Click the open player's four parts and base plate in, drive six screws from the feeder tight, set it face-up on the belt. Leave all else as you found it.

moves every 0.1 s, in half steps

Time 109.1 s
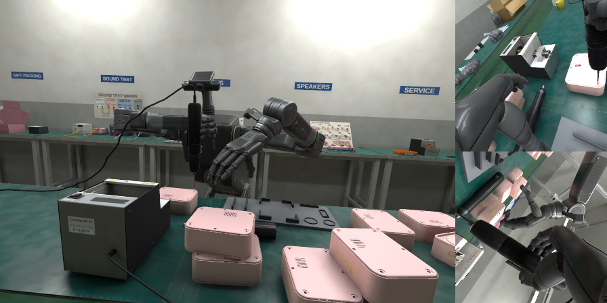C509 R473514422460504409592502460040t515520625i521575625m504575626r488575621l472571609e393509481 L503539393484598507579508561096t515522618i521385619m504384620r487384617l471387596e578522457

R499500504
hold
hold
R499498501e503498500
R499500501e503498500
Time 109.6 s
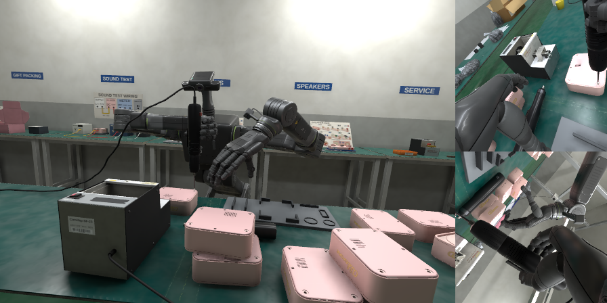C509 R473515422460504409592502460040t515520625i521575625m504575626r488575621l472571609e393510481 L503539393484598507579508561096t515522618i521385619m504384620r487384617l471387596e578522457

R500500503t497518496m501495498e500498500
R499500504
hold
hold
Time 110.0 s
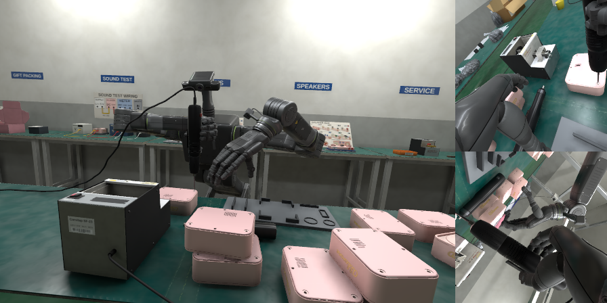C509 R473516422460504409592502460040t515520625i521575625m505575625r488575621l472572609e393509481 L503539393484598507579508561096t515522618i521385619m504384620r487384617l471387596e578522457

hold
R499498501t497523494i500487498m500494499l501499500
R499500501t499535488i500481495m500491497r500496499l501498500
R500502503t500540485i500478494m500489497r500495499
R499504504i499477494
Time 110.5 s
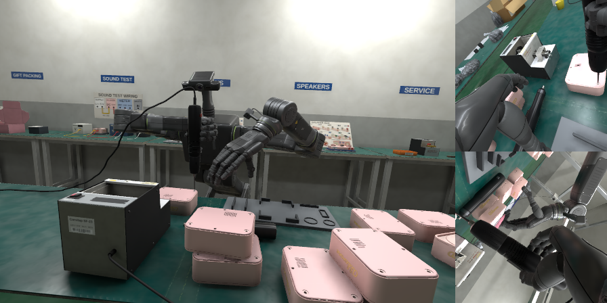C509 R473516422460504409592501460038t515522624i521575625m504575625r487575621l473571610e393510481 L503539393484598507579508561096t515522618i521385619m504384620r487384617l471387596e578522457

R499506504r500495499
R497506503
R499506501
R499506501
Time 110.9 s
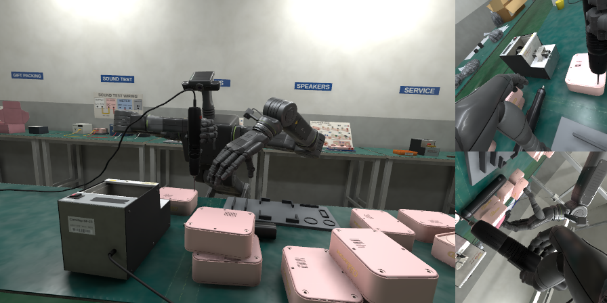C509 R473518422460504408592502460037t515522624i520574625m504575625r487574621l473571610e393511481 L503539393484598507579508561096t515522618i521385619m504384620r487384617l471387596e578522457

R499504501
R500504503
hold
R499504501
hold
